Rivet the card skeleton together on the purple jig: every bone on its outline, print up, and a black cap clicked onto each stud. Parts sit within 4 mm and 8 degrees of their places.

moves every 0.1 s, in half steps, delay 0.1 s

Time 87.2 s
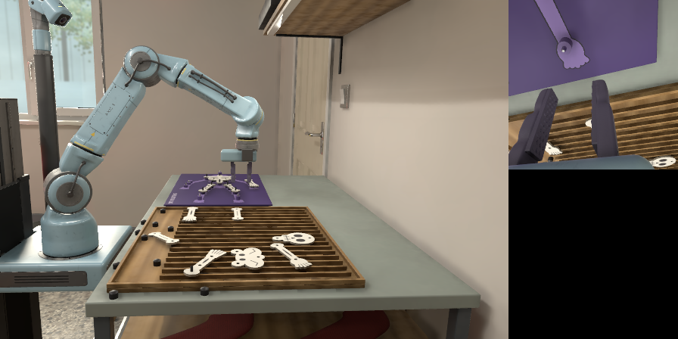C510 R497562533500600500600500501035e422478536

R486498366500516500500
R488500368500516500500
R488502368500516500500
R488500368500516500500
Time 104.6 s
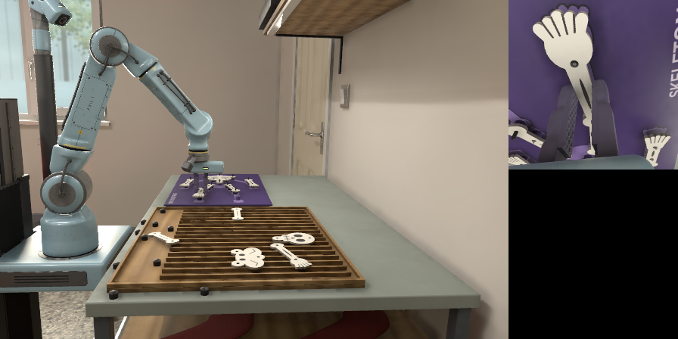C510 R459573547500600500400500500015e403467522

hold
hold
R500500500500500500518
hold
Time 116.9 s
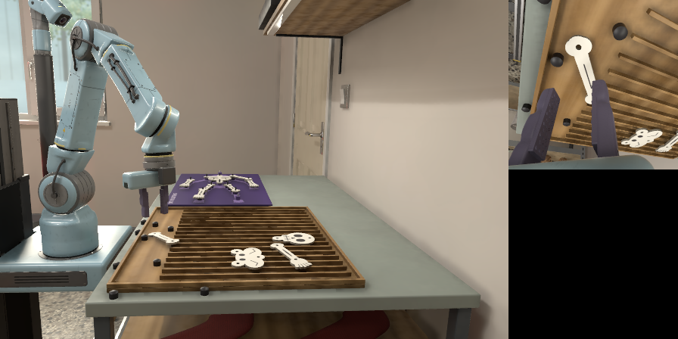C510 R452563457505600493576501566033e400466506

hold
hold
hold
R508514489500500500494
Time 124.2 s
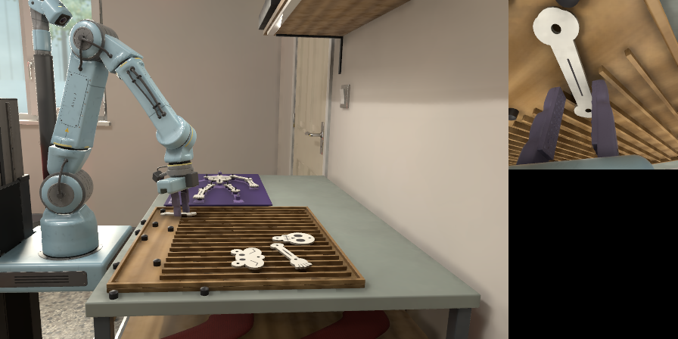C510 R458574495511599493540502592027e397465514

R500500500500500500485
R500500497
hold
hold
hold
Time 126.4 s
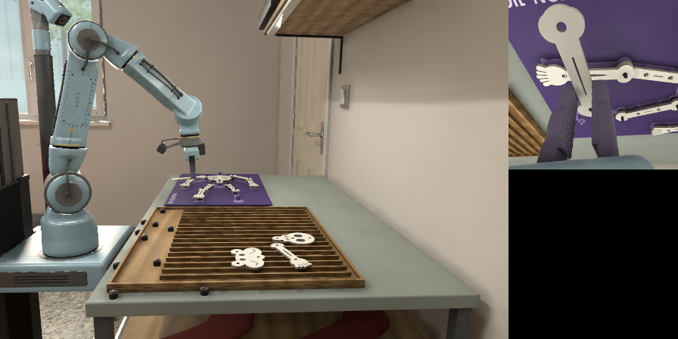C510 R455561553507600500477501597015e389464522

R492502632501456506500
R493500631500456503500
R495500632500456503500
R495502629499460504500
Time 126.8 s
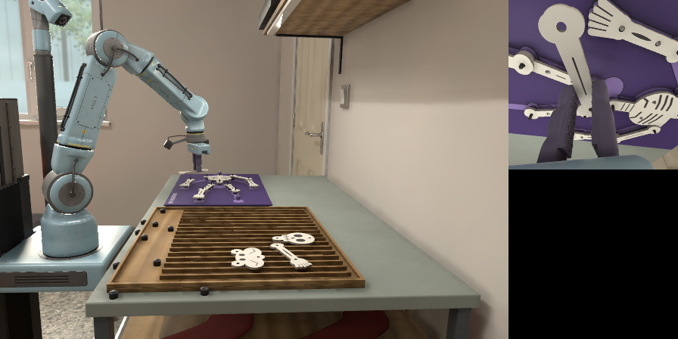C510 R453561581503600501446501584015e398467532

R494508626499462504500
R495518612499468502500e534534571
R496526588499476502500
R497530553500486500500
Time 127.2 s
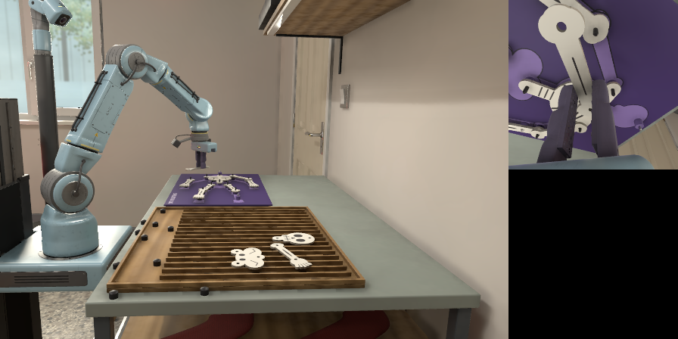C510 R451564607500600500426500568015e406474547

R501530526502492501500
R501518506
R501506498500500500500
hold
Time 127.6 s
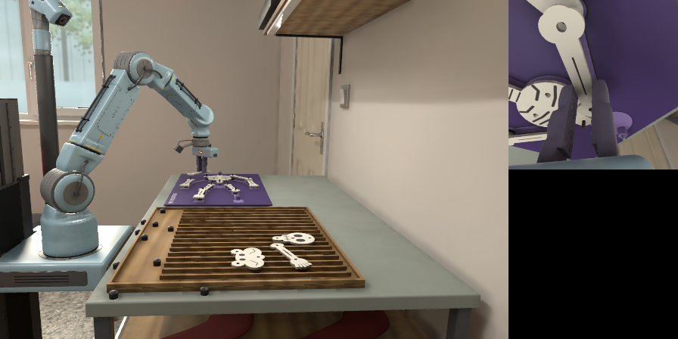C510 R451569612499600500423499563015e410478553

R500500500
hold
R500504500
R499508502
R499512502
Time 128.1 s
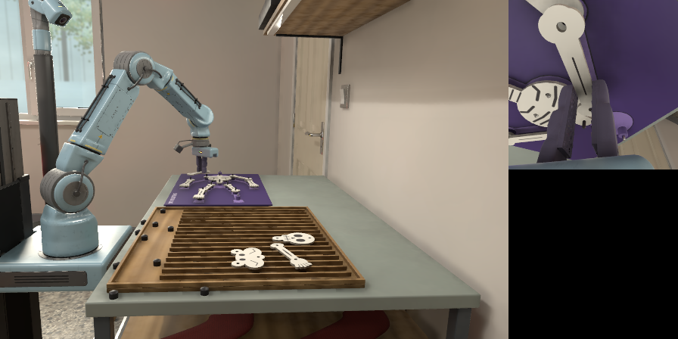C510 R451569612500600500423500564015e410478553

R498512499
R498512499
R500512500502500501500
R502510501
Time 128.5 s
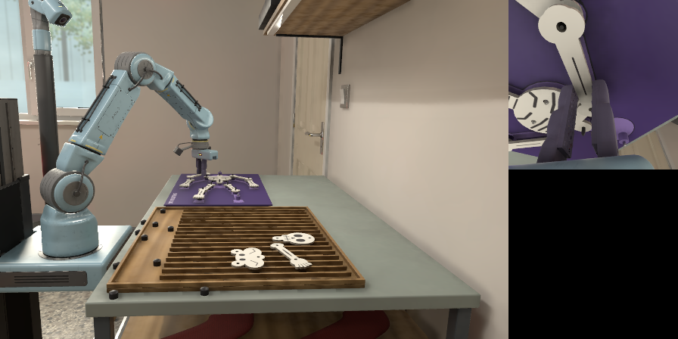C510 R451572612500600500423500564015e411479554

hold
R500502500
hold
hold
R500500500500500500521
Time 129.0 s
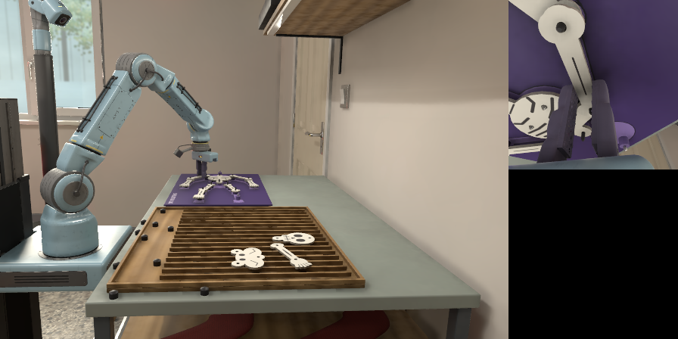C510 R451573612499600501423499564015e411479554

hold
hold
hold
hold
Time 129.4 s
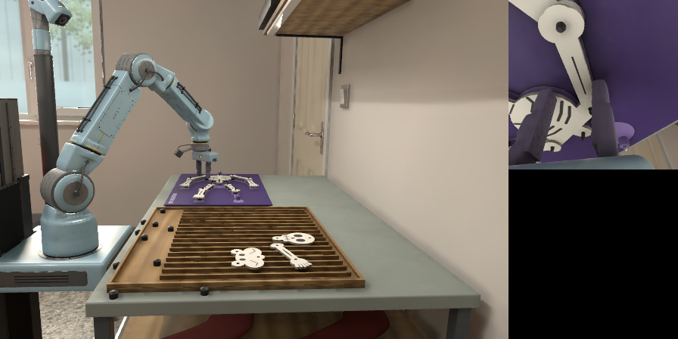C510 R451573612499600501423499564036e411479554

hold
R500498500
R499498502
R498492503
R497480500
R502466491500504500500
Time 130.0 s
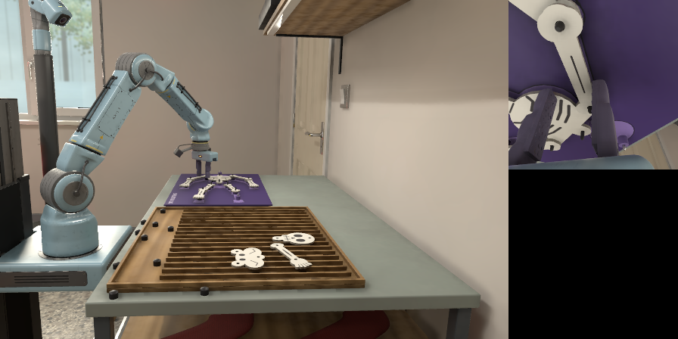C510 R451573612499600501423499564036e411479554

R510456467500512500500
R519458439500520500500
R529470406500530500500
R536484387500536500500
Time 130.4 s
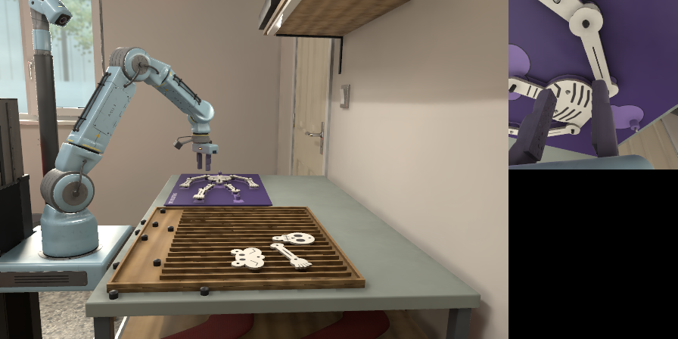C510 R453564605499600501429499570036e408475548

R539494379500542500500
R538498378497544500500
R538500378497544500500
R539500376500546500500
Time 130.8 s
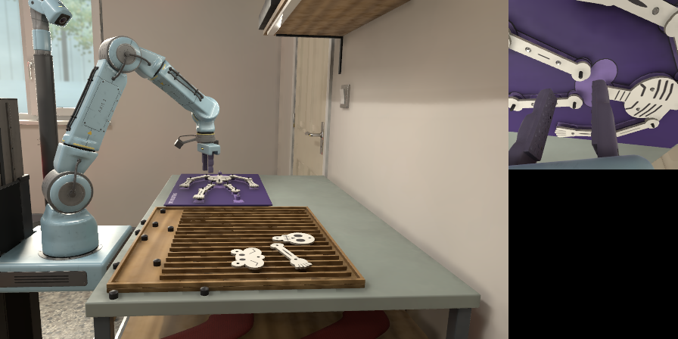C510 R461562580500600501453499588036e404470536

R541502377500548500500
R539500379500548500500
R539500379499548502500
R538500378497550500500
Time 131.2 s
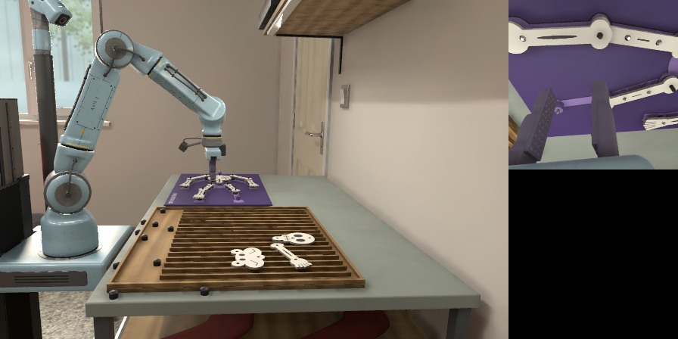C510 R470562553500600501486499599036e404468528

R539500379498550499500
R538500381500550500500
R539500376500552500500
R541500377499552502500
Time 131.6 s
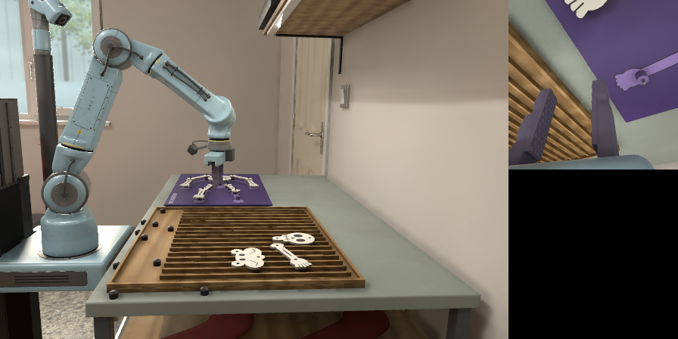C510 R478562527500600501524499597036e408469522

R541500377499550502500
R539502379500550500500
R538500378498550499500
R539498376498550499500
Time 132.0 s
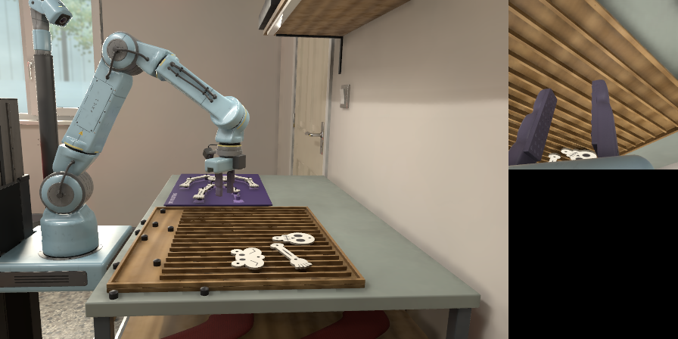C510 R487562500499600501559500581036e417472516

R539500379500548500500
R539500379500546500500
R541500377500546500500
R538500378500544500500
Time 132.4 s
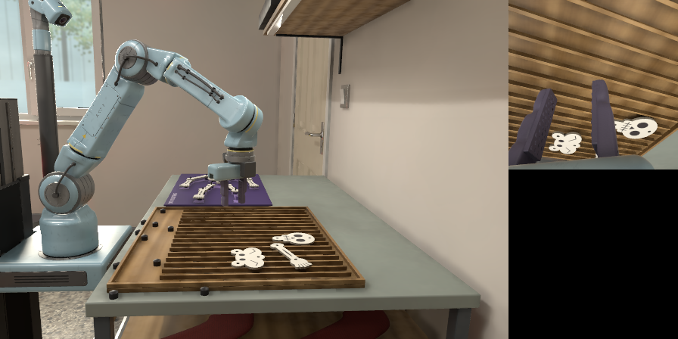C510 R496562474500600500584500554036e428479508

R539500376499544502500
R539500379500540500500
R536502389498536499500
R528502403498530499500
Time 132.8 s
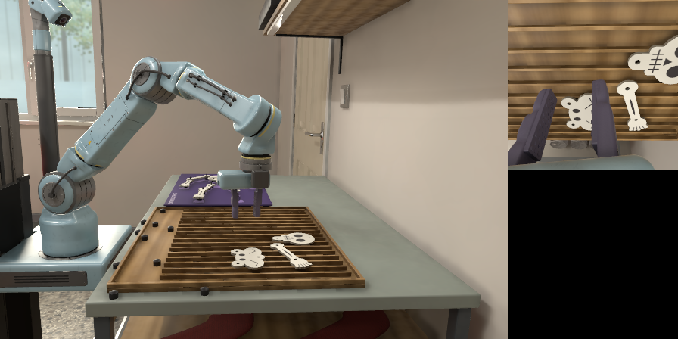C510 R504562447499600501597501525036e441491495

R525506428500520500500
R515506454500510500500
R506502479
hold
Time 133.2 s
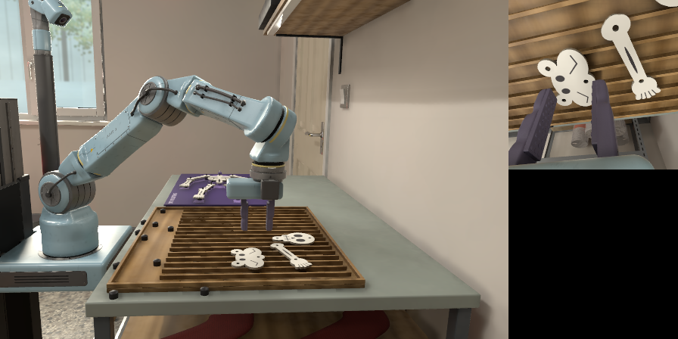C510 R509563431499600501600501509036e448503483

hold
hold
R502500501500500500531
hold
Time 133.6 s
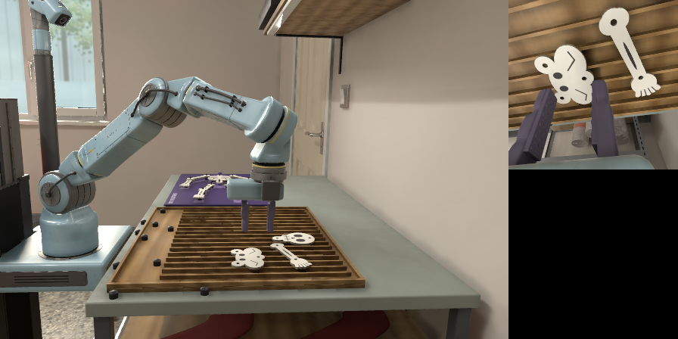C510 R509563430499600500600501509036e448503483

hold
hold
hold
hold
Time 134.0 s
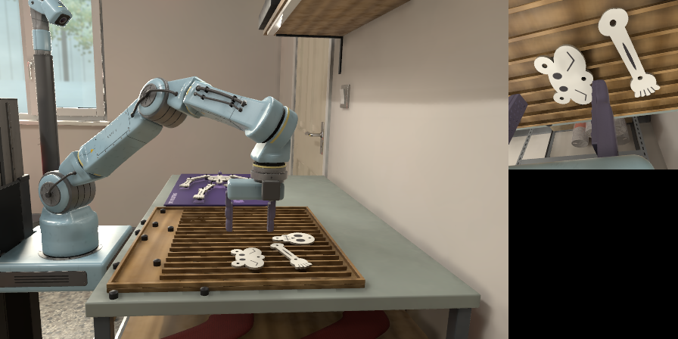C510 R510563430499600500600501509067e448503483

R499506494
R499520484498500499500
R500534477
R500540477
R501538483501500498500
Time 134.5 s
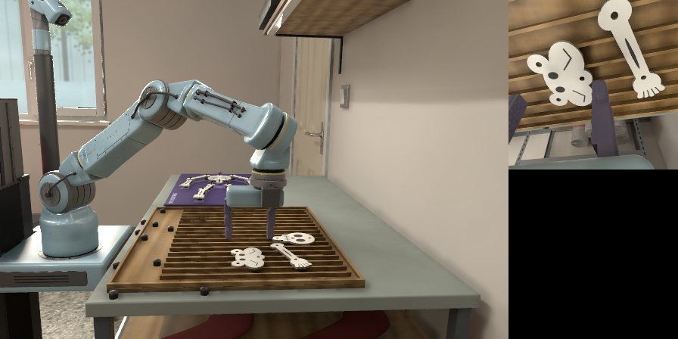C510 R509567428499600500600501509067e449505481

R500530490
R500524497
R502518501
R499510502
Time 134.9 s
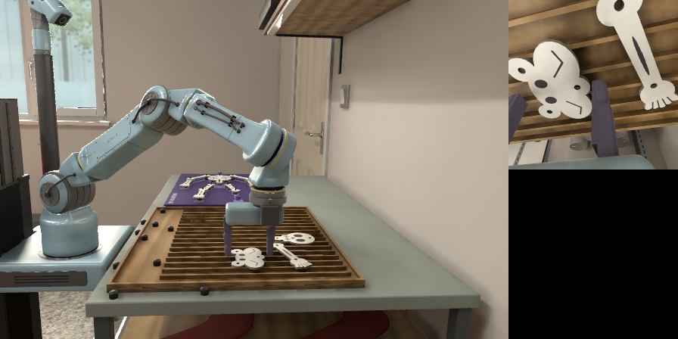C510 R509574425500600500600500509067e450508479

hold
R500500500
hold
hold
R500500500500500500485
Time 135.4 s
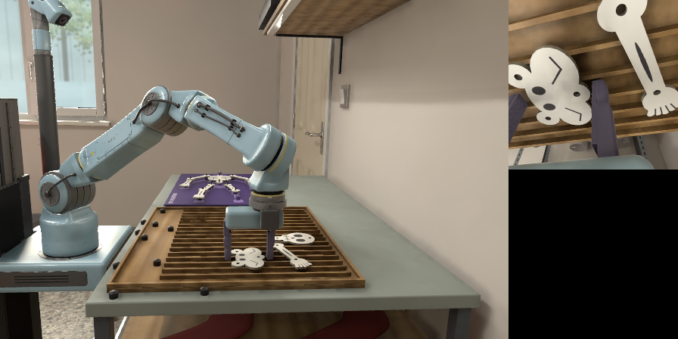C510 R509575425500600500600500509067e450508480

hold
hold
hold
R500494500
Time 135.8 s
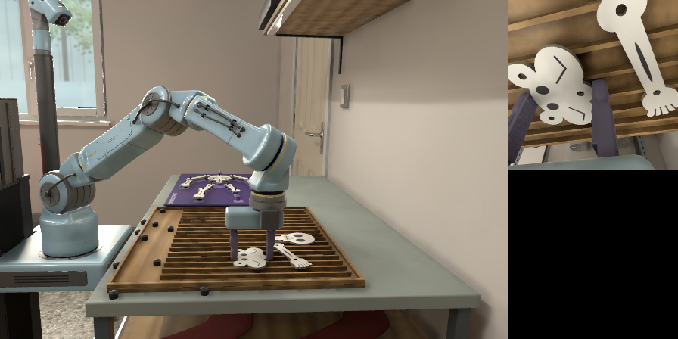C510 R509575425500600500600500509055e450508479

R500480500
R497464510500498500497
R491452536500492500500
R486450568500484500500e478446556
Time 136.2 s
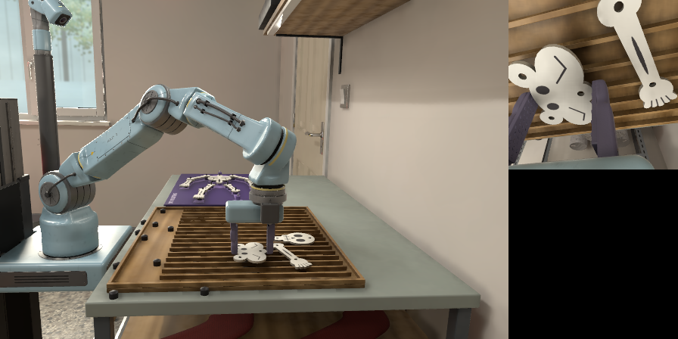C510 R509571426500600500600500509055e449506480

R479460597500476500500
R474476621499472502500
R470488628500468500500
R472496629500466500500
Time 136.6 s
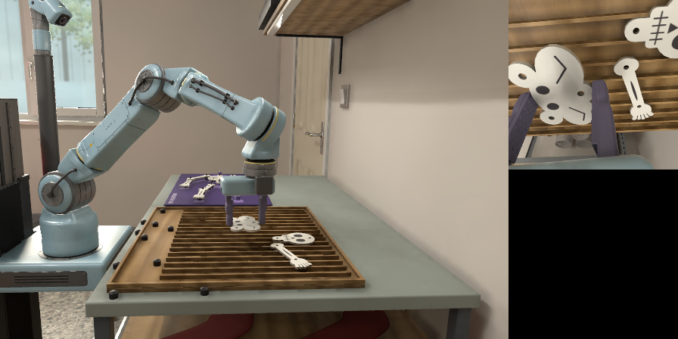C510 R505563445500600500597500525055e442492495

R471500627499466502500
R472500629500466503500
R470500628502466501500
R471500627500464500500
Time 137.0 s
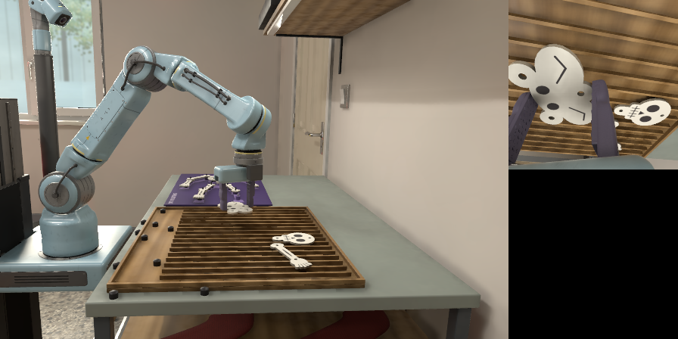C510 R499562473500600500587500549055e431481509

R471500627500462500500
R473500628502462501500
R470500628502462501500
R473500628500462500500
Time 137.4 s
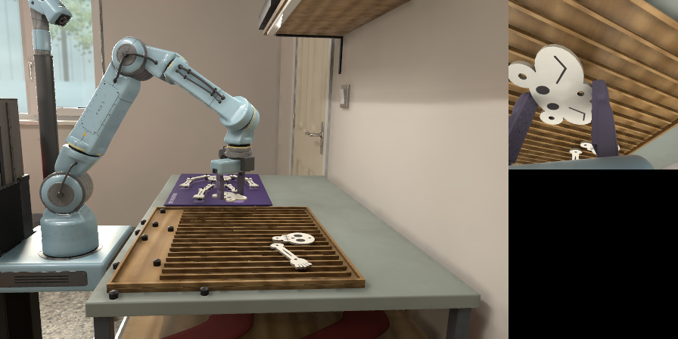C510 R492562501500600500570500571055e421475519

R471500627500462500500
R472500629500462500500
R472500629499464502500
R473500628500464500500
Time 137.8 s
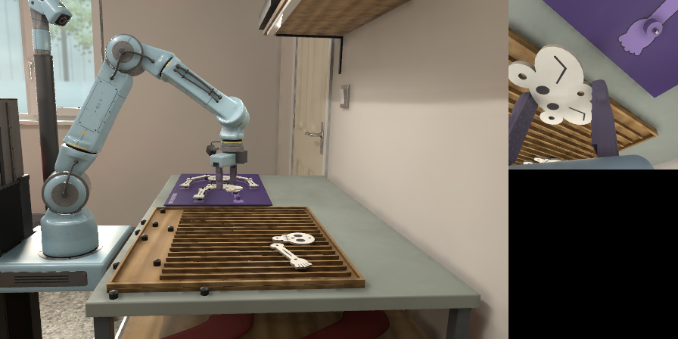C510 R486562529500600500547500588055e414472526

R472500629500464500500
R470500628502464501500
R471500627502466501500
R473500625500468500500
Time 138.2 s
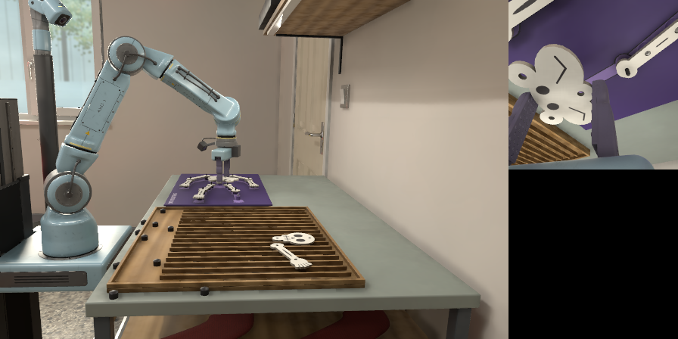C510 R479562557500600499522501598055e411472534

R472504629500468500500
R474510621500472500500
R478518601500476500500
R485526576500482500500
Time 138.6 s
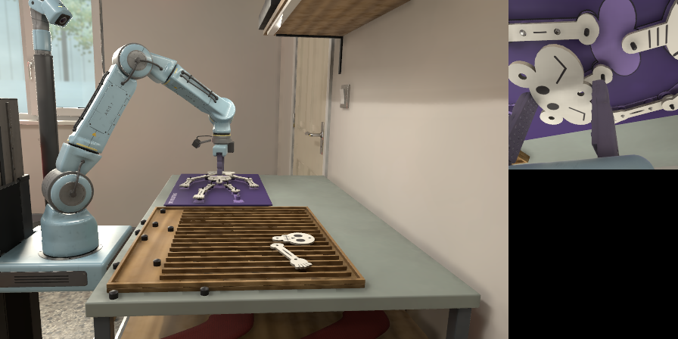C510 R473563584500600499499501600055e412475544

R493532540500490500500
R495528516503494500500
R499514504
R500504500500500500500
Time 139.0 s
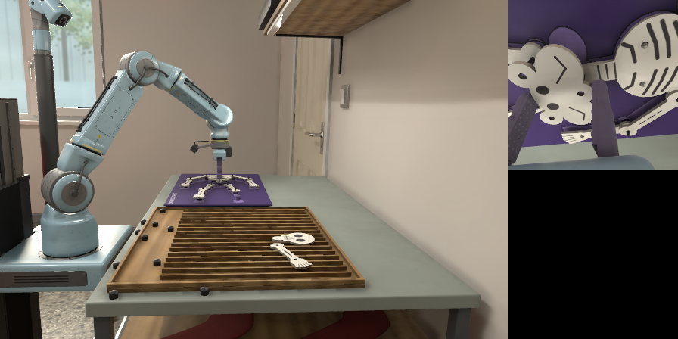C510 R471569595500600499489501599055e414479550

hold
hold
R501502498
R500506500e498502506
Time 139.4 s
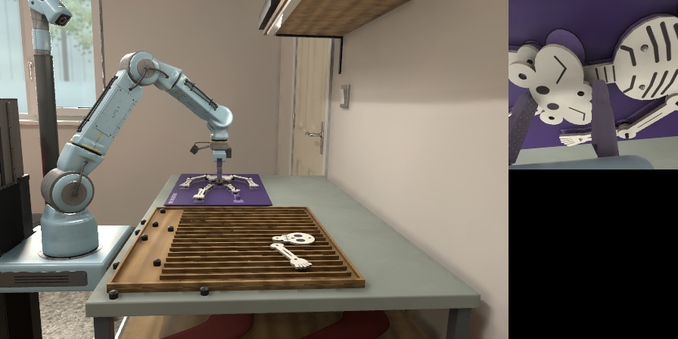C510 R471570595500600499489501599055e415479550

R498510499e498502509
R497510500502500501500
R500510500
R500512500
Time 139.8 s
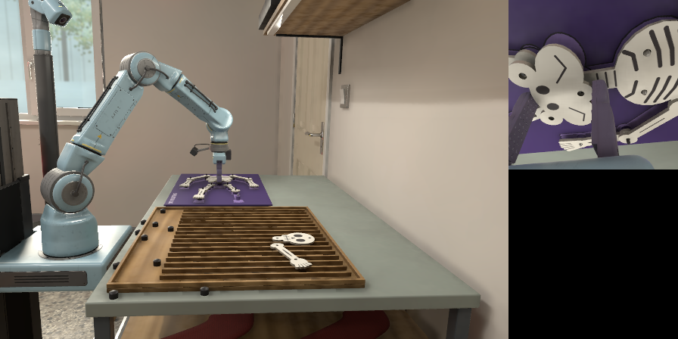C510 R471572595499600500489500599055e415479551

R499512502
R500508500
hold
hold
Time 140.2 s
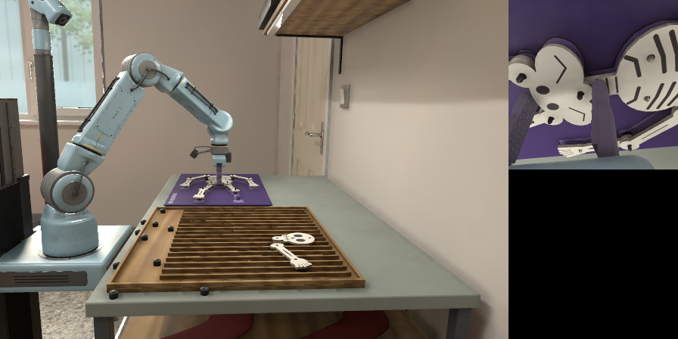C510 R470574595499600500489500599055e415480552

hold
R500500500500500500510
hold
hold
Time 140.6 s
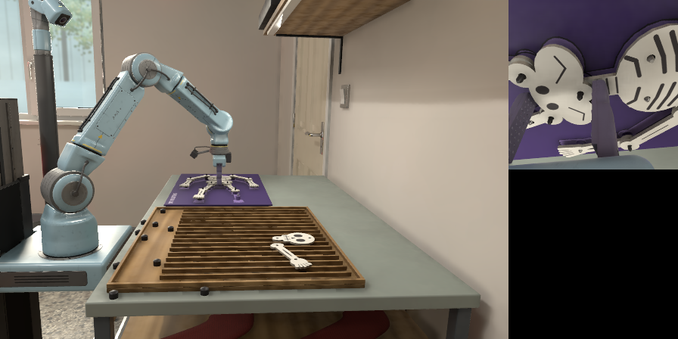C510 R470574595499600500489500599062e415480552

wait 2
R500498503
R500490503
R500476503
R504462488500504500500
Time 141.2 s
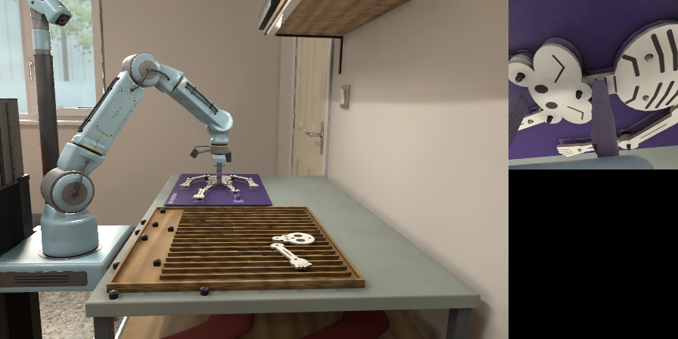C510 R470573595499600500489500599065e415480552

R512454461500508500500
R522458429500514500500
R530472397500520500500
R536486379500524500500
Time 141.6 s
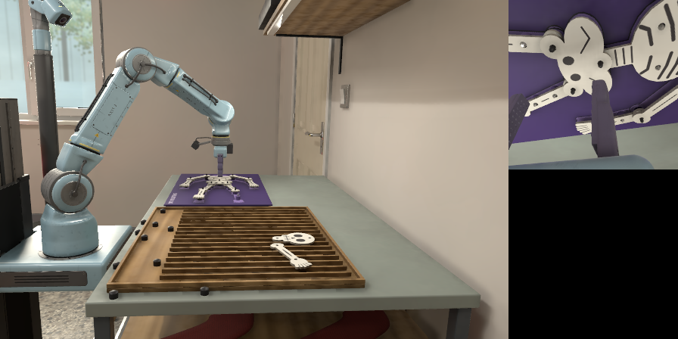C510 R473564588500600500495500600065e413476546

R539494373500528500500
R539498373499528502500
R539500373499528502500
R539500373500530500500
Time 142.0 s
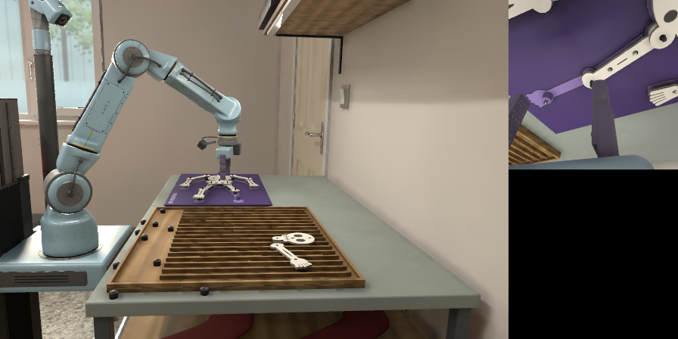C510 R481562561499600500515500599065e413473536

R539500373500530500500
R539500376498530499500
R540500375498532499500
R539500376500532500500
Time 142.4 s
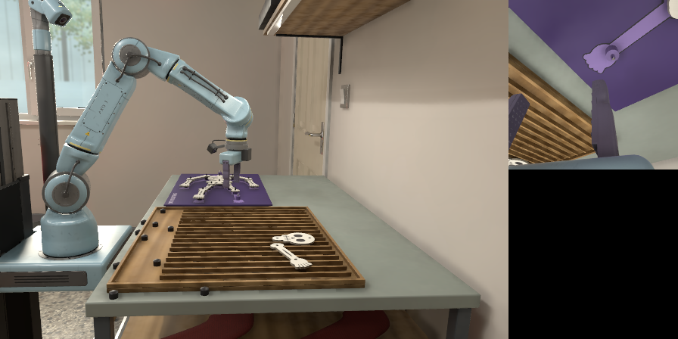C510 R490562533499600500536500593065e417474527

R540502375500532500500
R539500376500532500500
R539500373500532500500
R539500373500530500500
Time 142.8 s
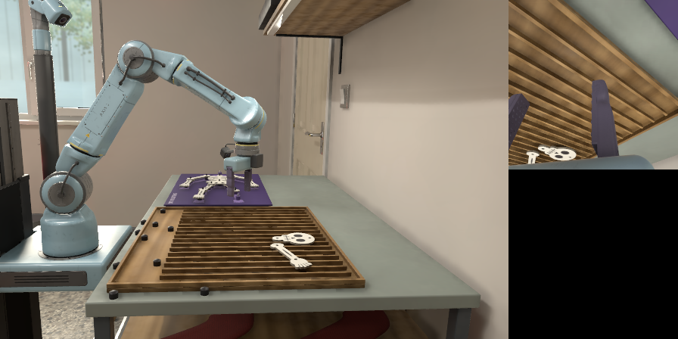C510 R499562506499600500558500582065e425477519

R539500376498530499500
R540500372498530499500
R540500375500528500500
R539500373500528500500
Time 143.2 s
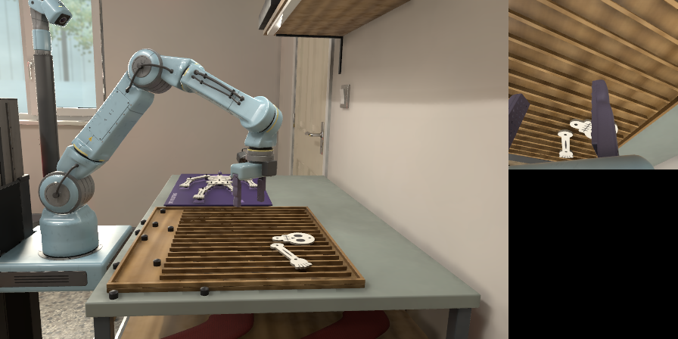C510 R507562479499600500575500567065e436484509

R539500373498528499500
R538500378498526499500
R537500385500522500500
R531502403500518500500
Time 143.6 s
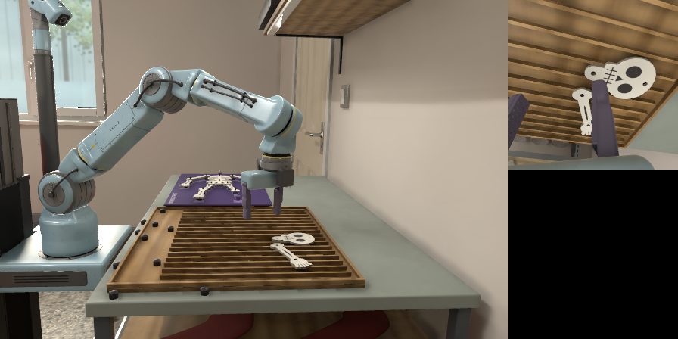C510 R515562452499600500587501550065e447497494

R522506429498512499500
R513504460500506497500
hold
hold
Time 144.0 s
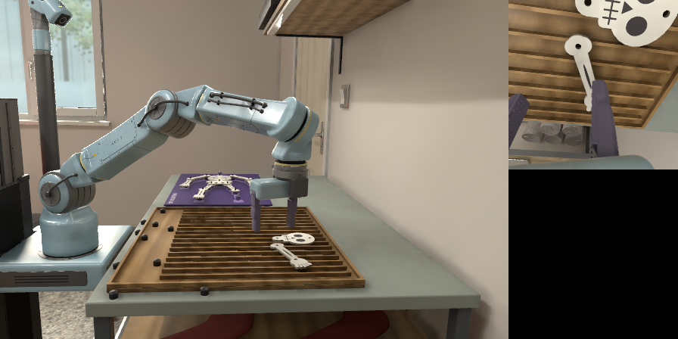C510 R520563436499600500591500541065e453510482

R500500503
hold
R504508495500500500462
R508524483
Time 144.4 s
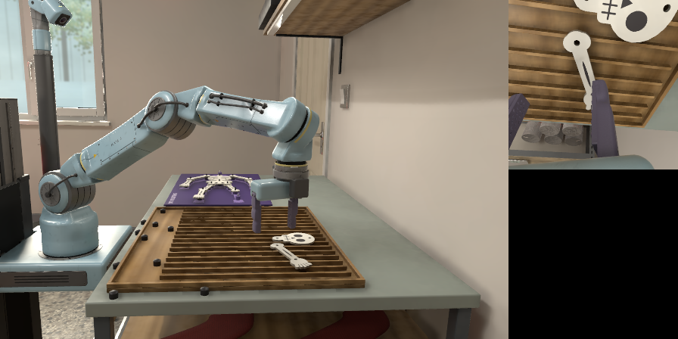C510 R521563436500600500591500541065e453510481

R511536476
R509540479
R505536486
R502530494
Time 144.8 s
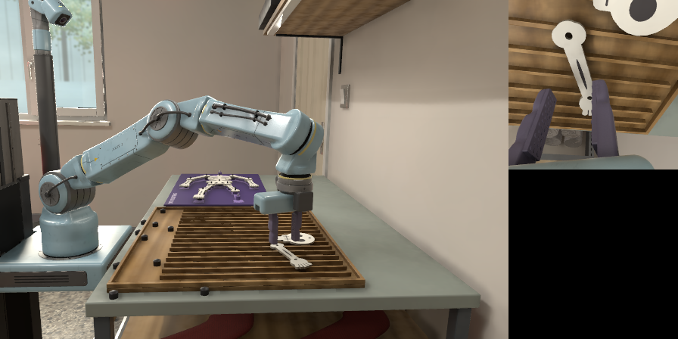C510 R522569432500600500591500541030e455516478

R501522498
R502514501
R502508501
hold
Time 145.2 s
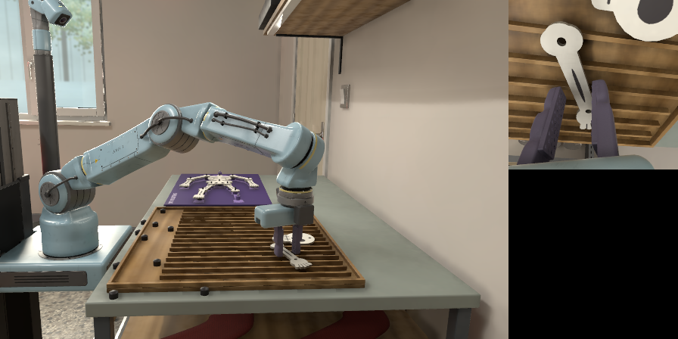C510 R523575431500600500591500541027e456518477

hold
R500500500500500500486
hold
hold
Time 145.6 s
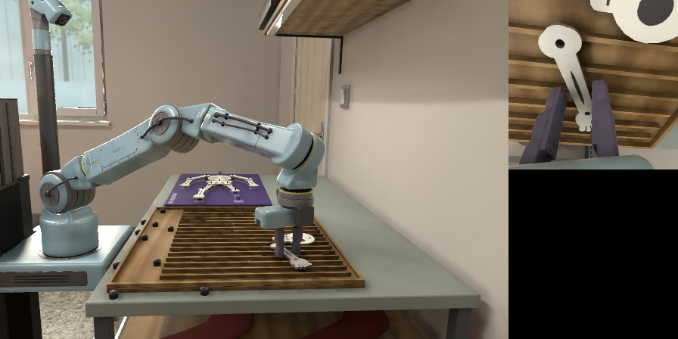C510 R523575431500600500591500541021e456518477

hold
R500498500500500500496
R500486500
R499472504
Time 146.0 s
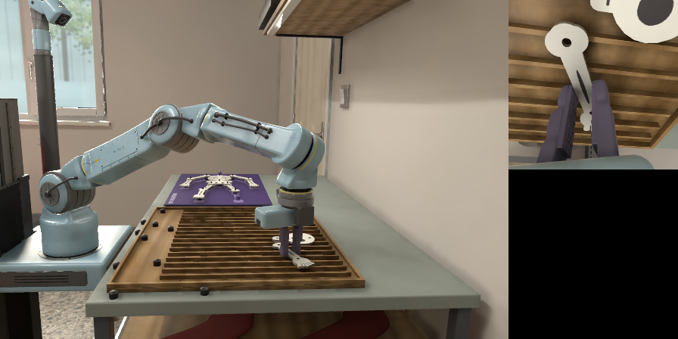C510 R523575431500600500591500541015e456518477

R493456522
R488450546500502500500
R479456577500506500500
R474470601499508502500
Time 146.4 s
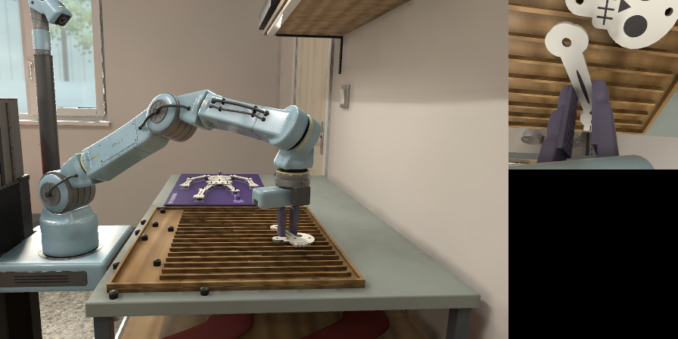C510 R521566438500600500592500540015e453511481

R469482617499506502500e466424597
R469492620500506500500
R467498623500508500500
R468498621502508501500
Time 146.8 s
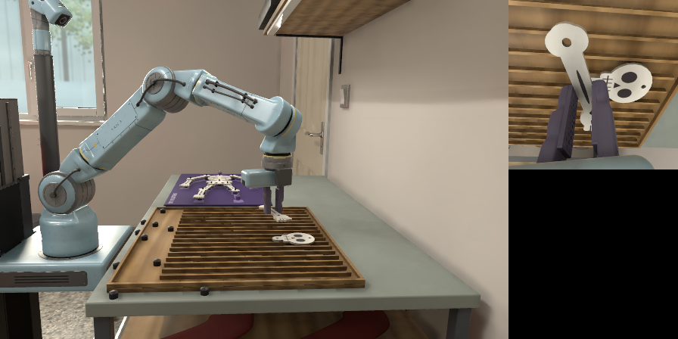C510 R514562463501600500594500535015e446495501

R469500620502508501500
R469502620500508500500
R468500621500510500500
R469500623500510503500
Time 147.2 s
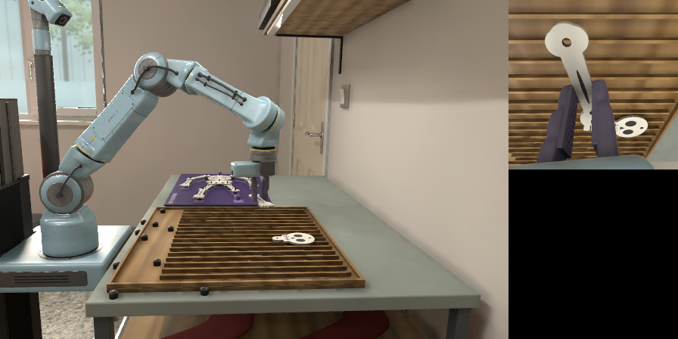C510 R507562489501600500596499529015e436485516

R469500623500508503500
R469500620500508500500
R469500620500508500500
R468500621500508500500
